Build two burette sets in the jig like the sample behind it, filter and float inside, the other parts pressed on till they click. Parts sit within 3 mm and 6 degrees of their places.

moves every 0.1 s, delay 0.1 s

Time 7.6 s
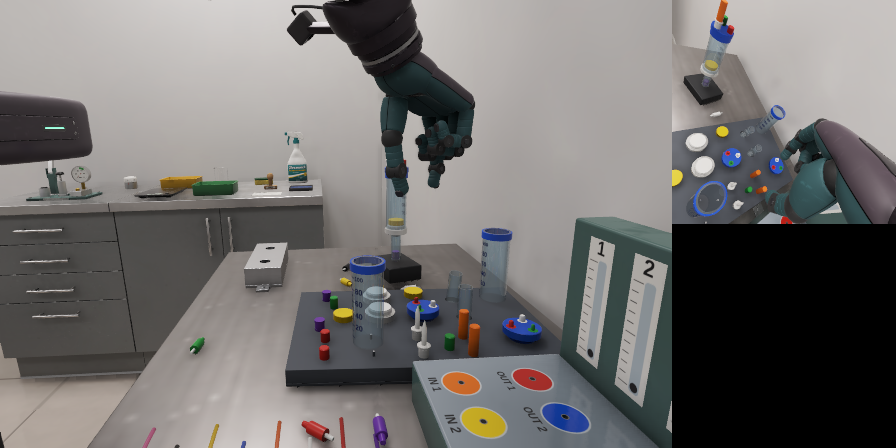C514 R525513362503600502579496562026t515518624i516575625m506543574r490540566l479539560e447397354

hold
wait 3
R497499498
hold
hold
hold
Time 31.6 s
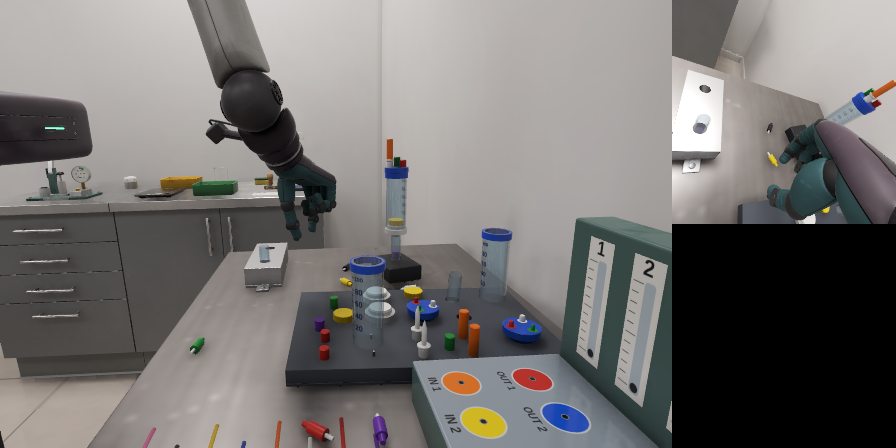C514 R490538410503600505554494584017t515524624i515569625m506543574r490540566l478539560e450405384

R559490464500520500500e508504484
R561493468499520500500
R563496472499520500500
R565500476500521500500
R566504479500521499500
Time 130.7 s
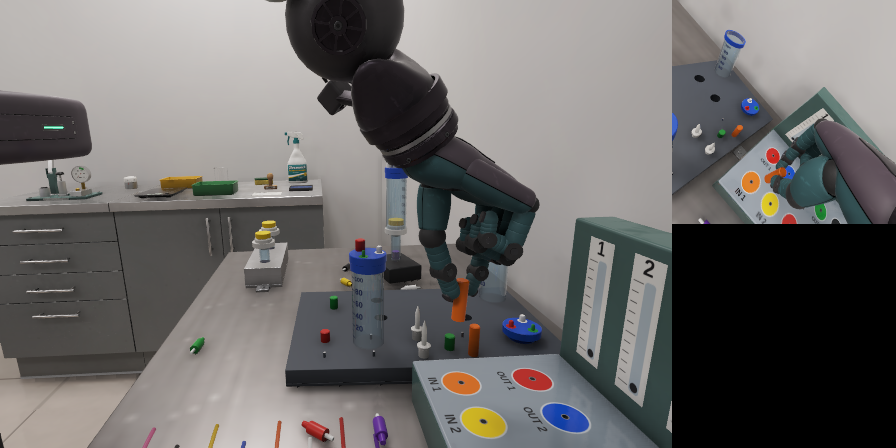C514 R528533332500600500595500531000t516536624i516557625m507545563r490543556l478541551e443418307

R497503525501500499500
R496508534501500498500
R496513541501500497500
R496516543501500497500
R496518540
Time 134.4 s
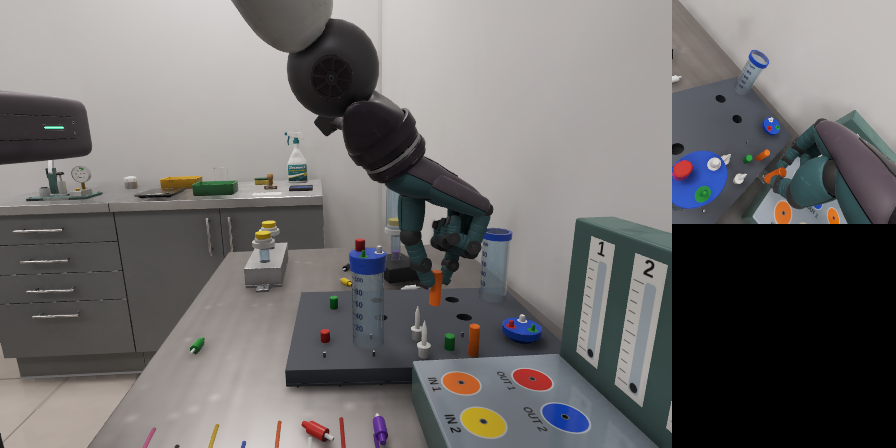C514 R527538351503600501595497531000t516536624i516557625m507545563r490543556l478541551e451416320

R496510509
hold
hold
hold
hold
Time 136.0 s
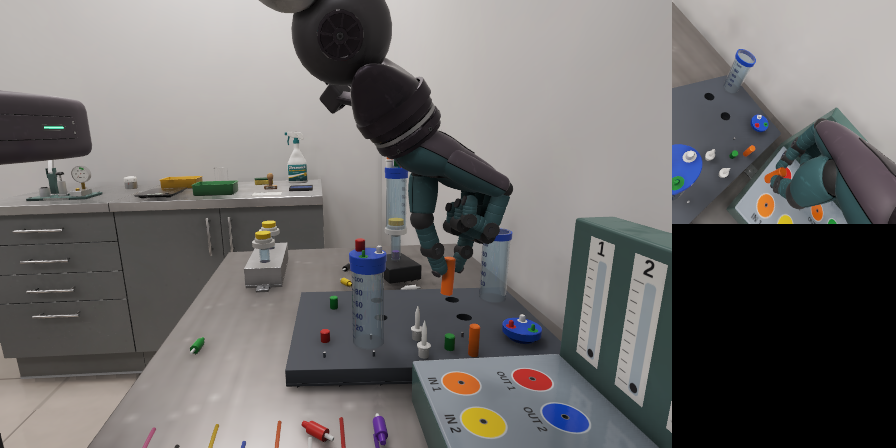C514 R529532343501600500595499531000t516536624i516557625m507545563r490543556l478541551e447414315

R500502494
hold
hold
hold
R498500506
R496501513
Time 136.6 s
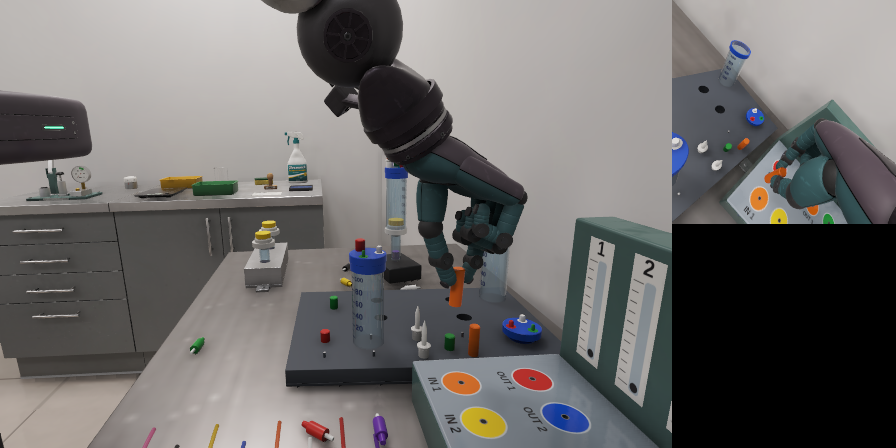C514 R530533339501600500595500531000t516536624i516557625m507545563r490543556l478541551e446416313

R494507524501499499500
R492514532501499498500
R491519534501499497500
R491522532501499497500
R493520525
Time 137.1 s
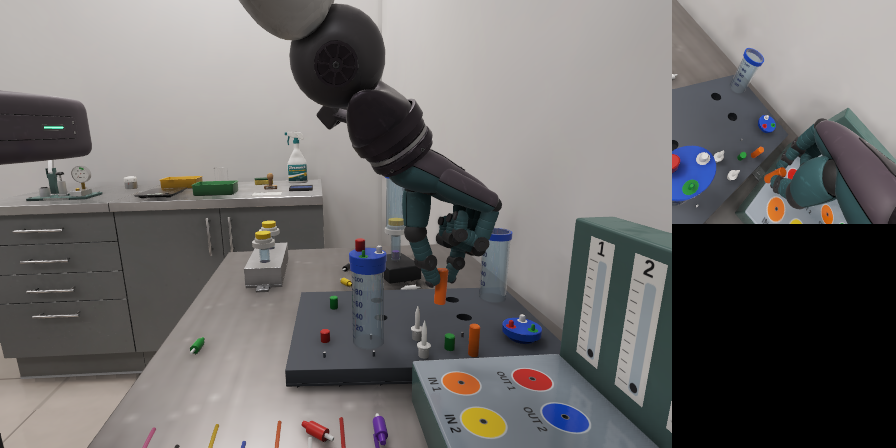C514 R528537348502600501595498531000t516536624i516557625m507545563r490543556l478541551e450416318

R495517517
R497510509
hold
hold
hold
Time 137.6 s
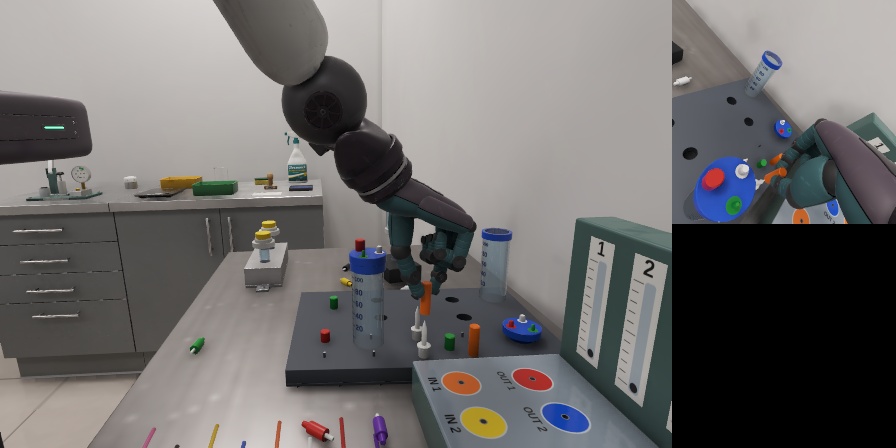C514 R526543355504600502595496532000t516536624i516557625m507545563r490543556l478541551e454419322

hold
R499492500
R499484500
R500476498
R500474494
R503475483500500501500
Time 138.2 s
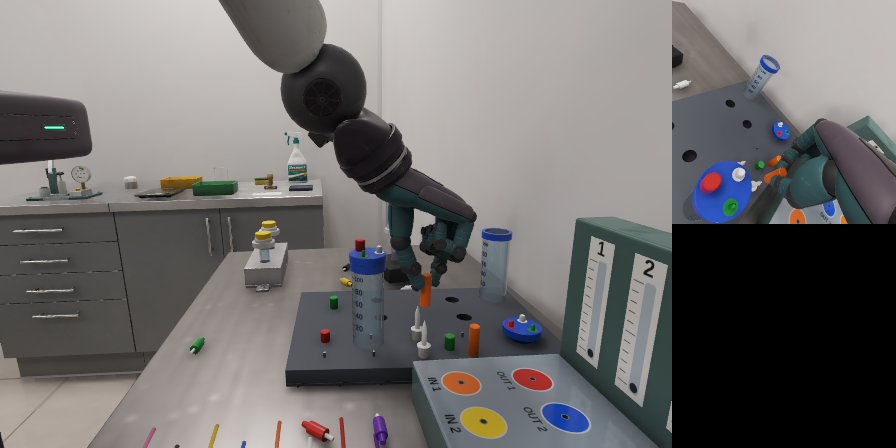C514 R526539356504600502595496532000t516536624i516557625m507545563r490543556l478541551e453416323

R505479471499500502500
R507485464499500503500
R507492463499500503500
R506498470
R504503478t503516494
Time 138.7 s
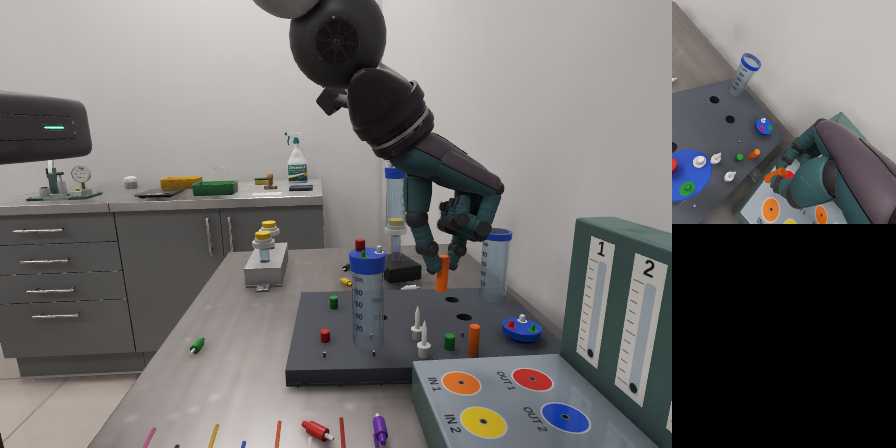C514 R529532345501600501595499532000t516536624i516557625m507545563r490543556l478541551e447414316

R502503487
hold
hold
hold
hold
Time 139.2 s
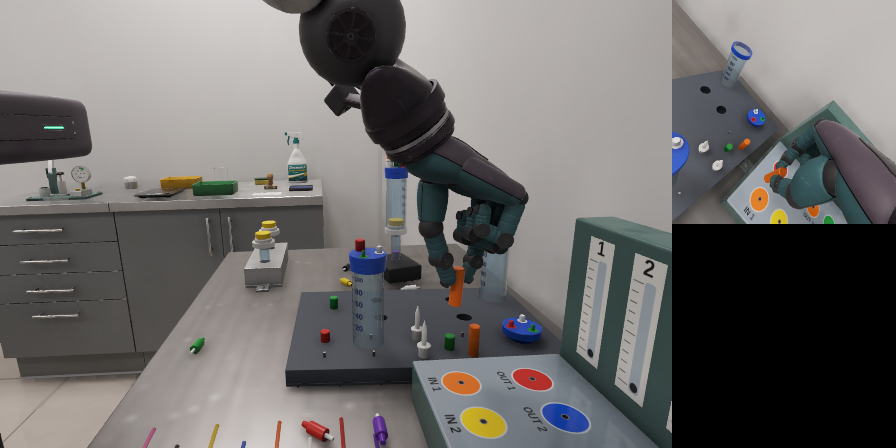C514 R530533340500600500595500532000t516536624i516557625m507545563r490543556l478541551e446417312

R498499506
R496501513
R493507524500500498500
R491514532
R490520535501501497500
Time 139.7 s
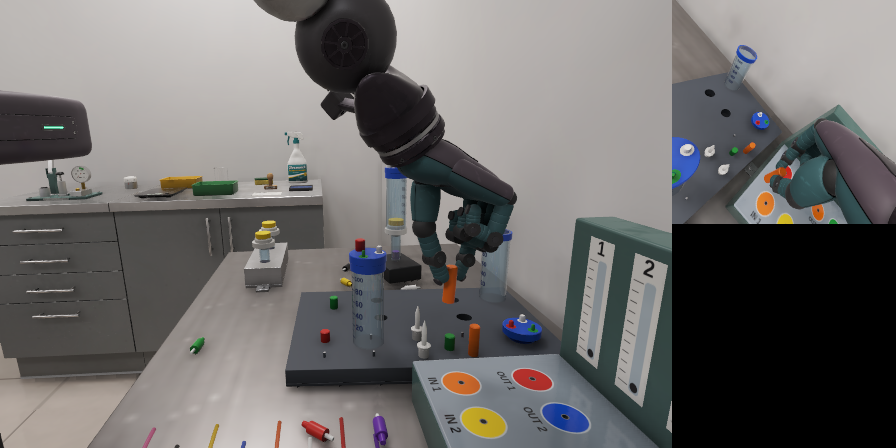C514 R529534344501600500595499532000t516536624i516557625m507545563r490543556l478541551e447416314

R491522532501501497500
R492520525
R495516517
R496510509500500499500
hold
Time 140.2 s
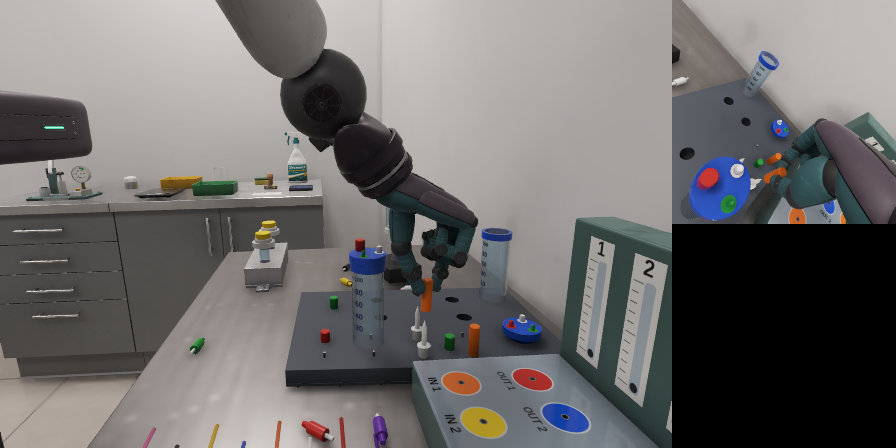C514 R526542355504600501595496531000t516536624i516557625m507545563r490543556l478541551e454418322

R498502501
hold
hold
hold
R499492500t501515495
R499484500
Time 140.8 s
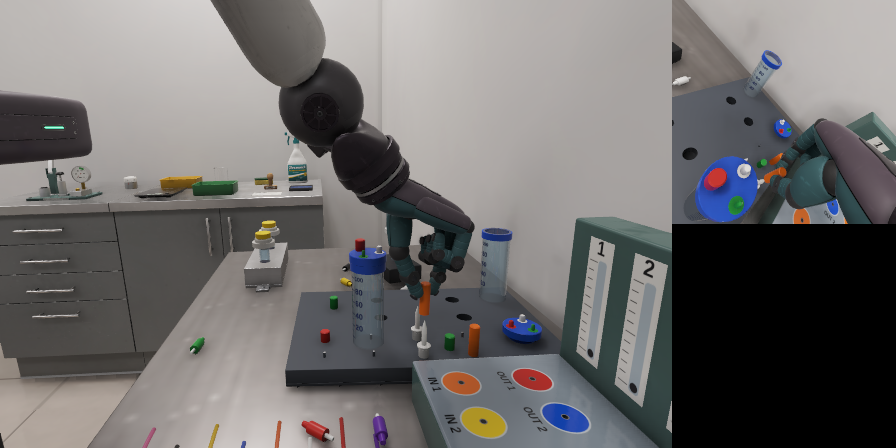C514 R526543355504600501595495531000t516536624i516557625m507545563r490543556l478541551e455419323

R500476498
R500473494
R503474483500500501500
R506478472499500503500
R507486464
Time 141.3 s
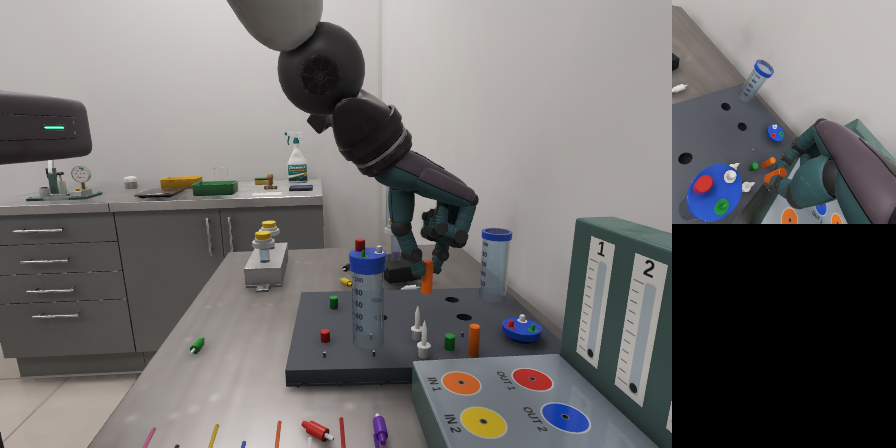C514 R526535354504600501595495531000t516536624i516557625m507545563r490543556l478541551e451413322

R508492463499500503500
R506499469
R504503478500500502500
R501504487
hold
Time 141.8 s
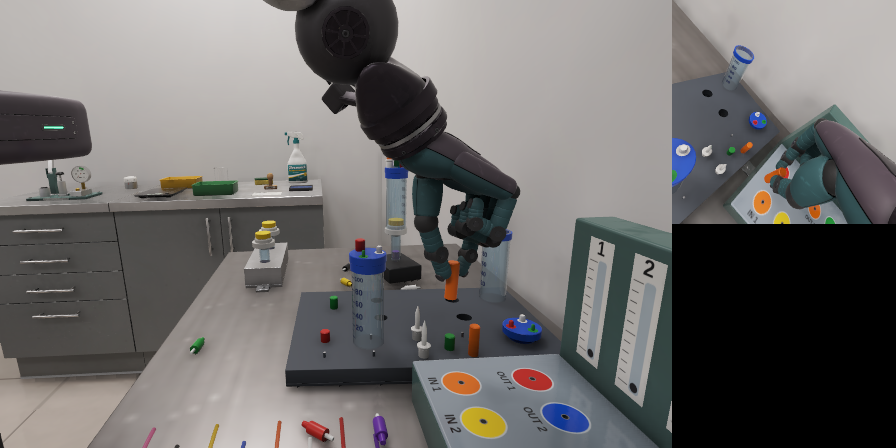C514 R530532341500600500595499531000t516536624i516557625m507545563r490543556l478541551e447415314

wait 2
R499499500
hold
R499499503
R497499509500500499500
R495503518
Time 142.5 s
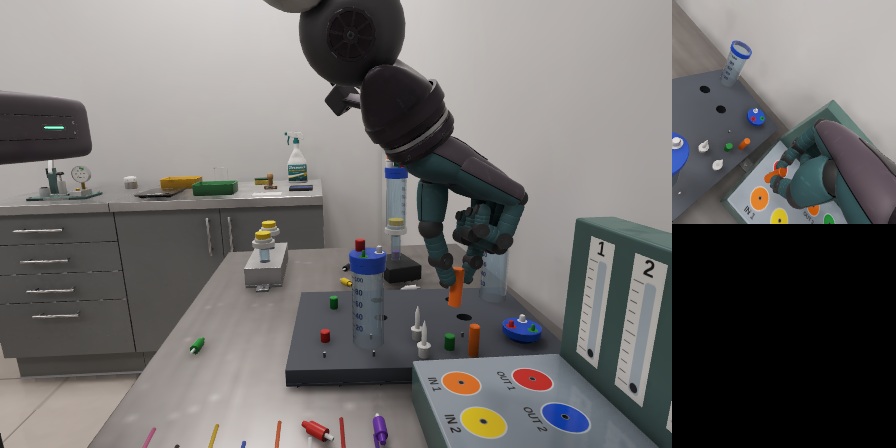C514 R530533340500600500595500531000t516536624i516557625m507545563r490543556l478541551e446416313

R492510528501500498500
R491517534501500497500
R491521534501500496500
R492521528
R494519521
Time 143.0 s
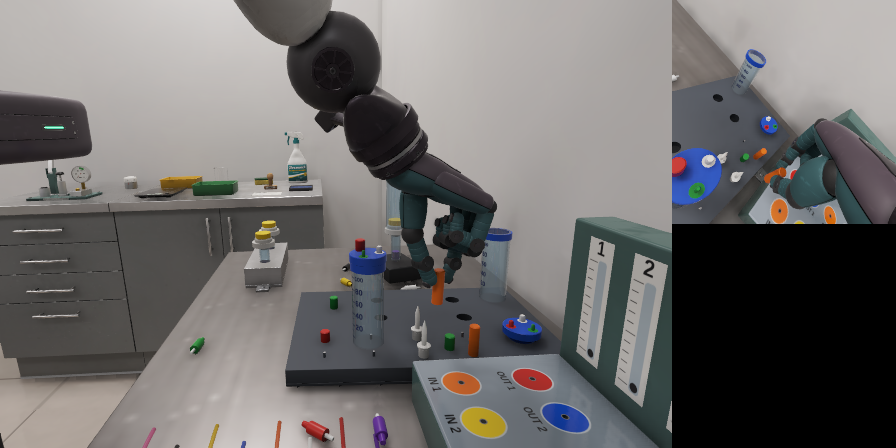C514 R528537350503600501595497531000t516536624i516557625m507545563r490543556l478541551e451416319

R496514513
R497508507500500499500
hold
hold
hold
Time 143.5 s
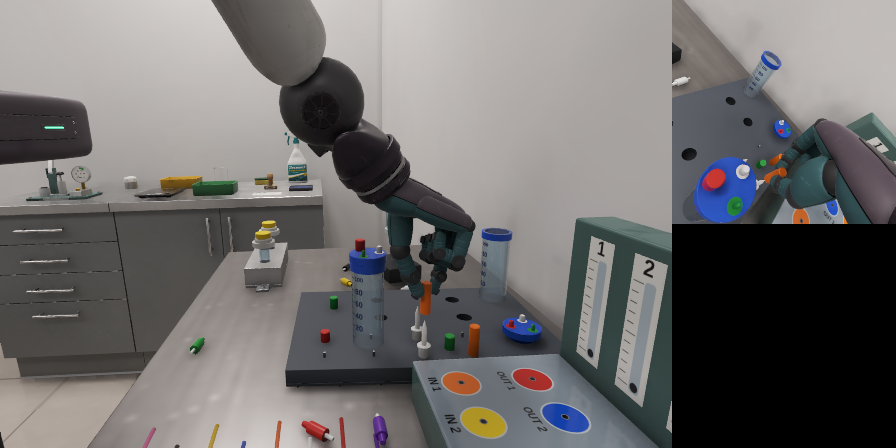C514 R526543355505600501595495531000t516536624i516557625m507545563r490543556l478541551e454419323

hold
R499492499
R499484499
R500476497
R500473494
R503475483500500502500
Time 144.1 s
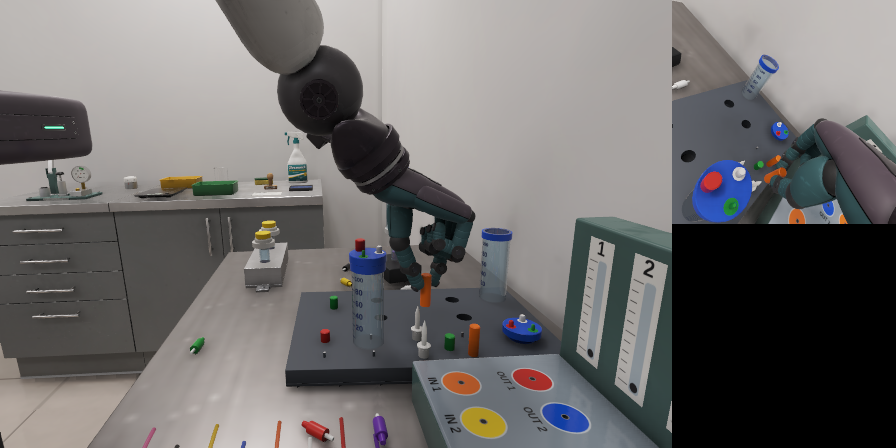C514 R526539355505600501595495531000t516536624i516557625m507545563r490543556l478541551e453416323

R506479472500500503500
R507486464499500504500
R507492463
R505498469499500502500
R504503478
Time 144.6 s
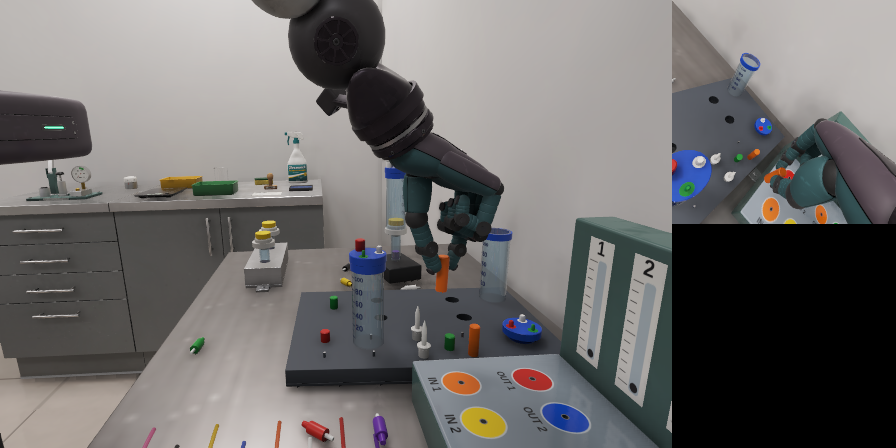C514 R529532345502600501595498531000t516536624i516557625m507545563r490543556l478541551e447414317

R502503487500500501500
hold
R499501498
hold
hold
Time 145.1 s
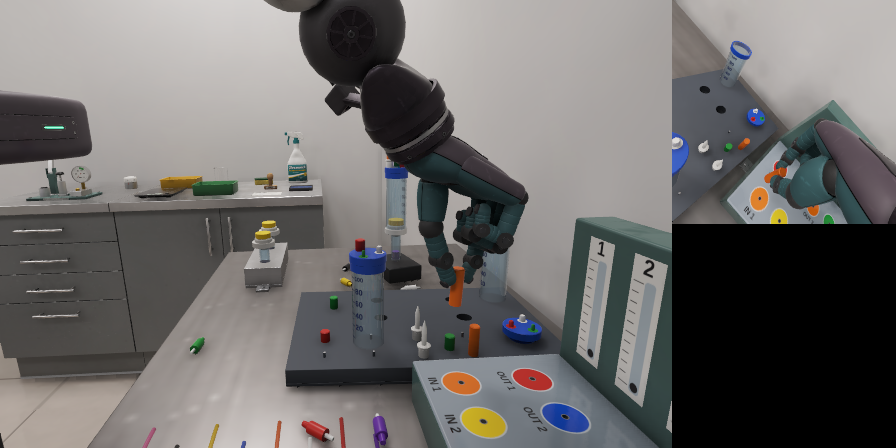C514 R530533340500600500595500531000t516536624i516557625m507545563r490543556l478541551e446416312

R498499506
R496501513500500499500
R493507523500500498500
R491514532500500497500
R491519535501500497500
R491522533501500497500
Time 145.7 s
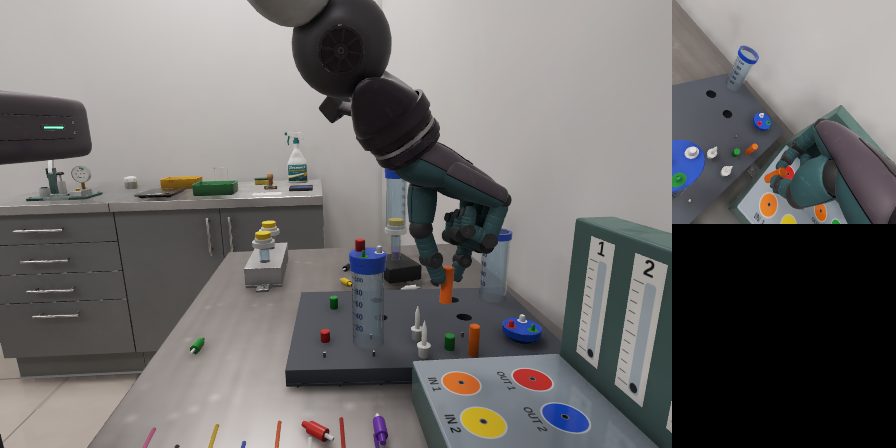C514 R529535345502600500595498531000t516536624i516557625m507545563r490543556l478541551e449416316

R493520525
R495517517
R496510509
R497505504
hold
